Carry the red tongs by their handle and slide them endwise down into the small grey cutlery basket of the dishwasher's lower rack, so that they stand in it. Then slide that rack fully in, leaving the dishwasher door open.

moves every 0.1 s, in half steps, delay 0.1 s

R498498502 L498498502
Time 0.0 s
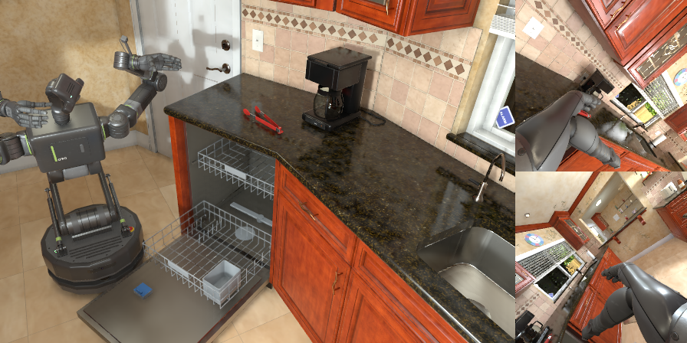C533 R316661586596510526527487405096t515488623i521606624m504606625r487607622l472604602e227710549 L407650673567506426426509434096t515512623i521394624m504394625r487393622l472396602e373697751

R496490504 L496492504
R494474508498500498500e494478508 L494476508498500498500e512480503
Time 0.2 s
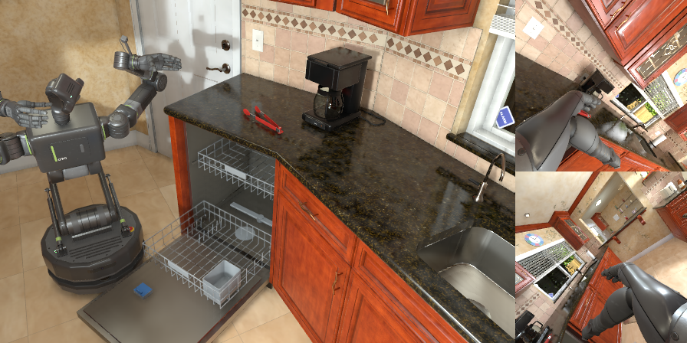C533 R316660586596510526527488405096t515488623i521606624m504606625r487607622l472604602e227709549 L407649673567506426426509434096t515512623i521394624m504394625r487393622l472396602e373697751

R492456510e485464517 L492458510e518456507
R493442512e481452523 L493444512e518438509
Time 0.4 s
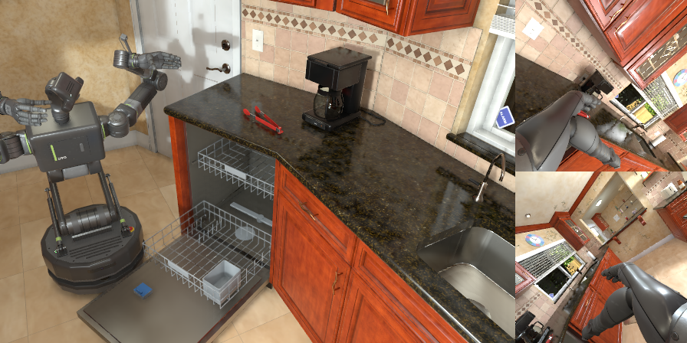C533 R316656587596509526527486405096t515488623i521606624m504606625r487607622l472604602e226705551 L406645674567505426426509434096t515512623i521394624m504394625r487393622l472396602e375693751

R494440506e487452521 L494440506e514430505
R498448498500500500500e487458519 L498448498e512434506
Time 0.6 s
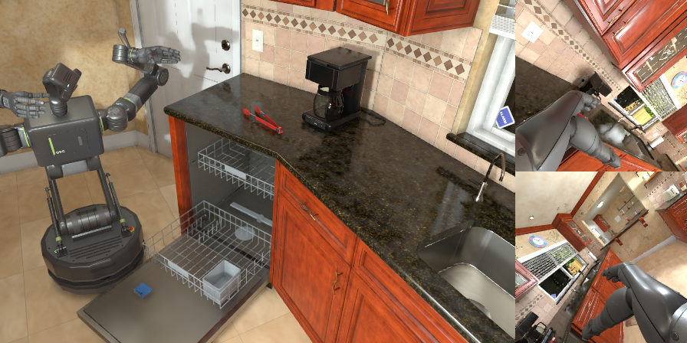C533 R315649588596509526527486405096t515488623i521606624m504606625r487607622l472604602e225700553 L406639676567505426426509433096t515512623i521394624m504394625r487393622l472396602e376686752

R502456494e487464518 L500454496e510440506
R502462494e487466518 L500458496e512444506
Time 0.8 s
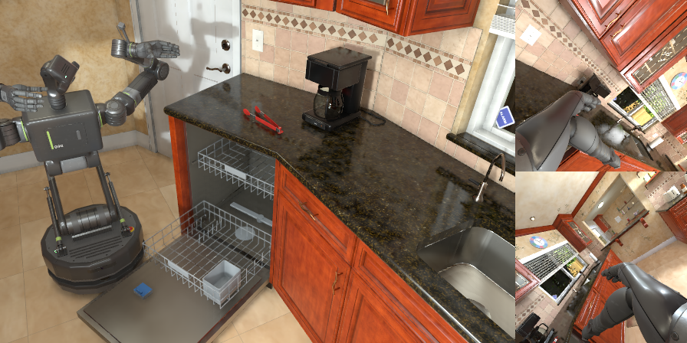C533 R315645588596509526527486405096t515488623i521606624m504606625r487607622l472604602e223696555 L406635675567505426426509434096t515512623i521394624m504394625r487393622l472396602e377680753

R500462496e488468516 L502458496e514444504
R500466494e488472516 L502464494e516446500
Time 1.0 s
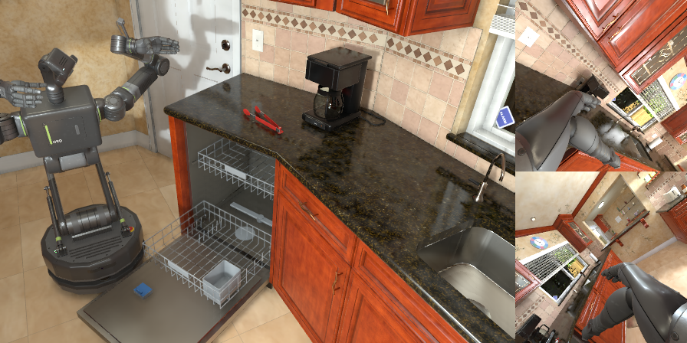C533 R316641587596509526527486405096t515488623i521606624m504606625r487607622l472604602e222693557 L406630675567505426426509434096t515512623i521394624m504394625r487393622l472396602e378674753

R502474492502500502500e486478516 L502474492502500502500e522452497
R504490490e490490510 L504488490e524470493
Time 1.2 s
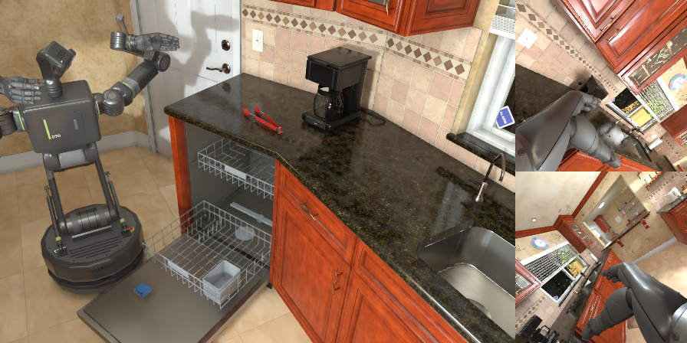C533 R316638587596509526527486405096t515488623i521606624m504606625r487607622l472604602e221690558 L406627674567505426426509434096t515512623i521394624m504394625r487393622l472396602e380669753

R502500494 Le516488494
hold
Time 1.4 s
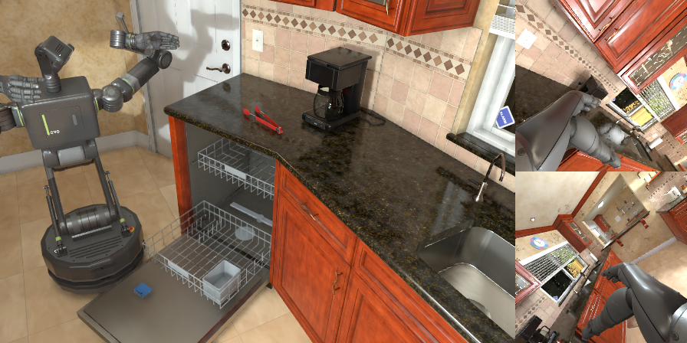C533 R316638586596510526528487405096t515488623i521606624m504606625r487607622l472604602e220691559 L407628673567506426426509434096t515512623i521394624m504394625r487393622l472396602e382667752

L498496498
hold
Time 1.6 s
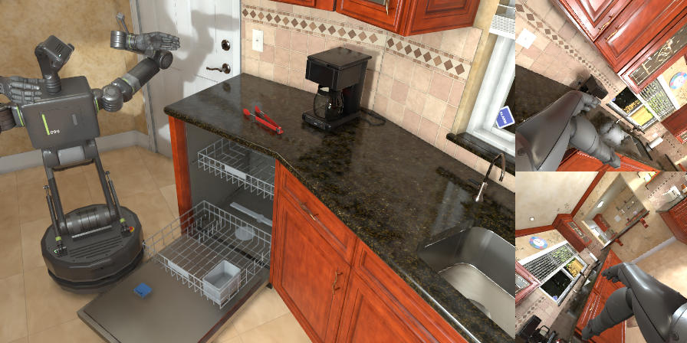C533 R316638586596510526527487405096t515488623i521606624m504606625r487607622l472604602e220691559 L407628673567506426426509434096t515512623i521394624m504394625r487393622l472396602e382667752

hold
R498498500 L516508502506502504500t500495501i500505501m500505500r500505500l500503502e500512506
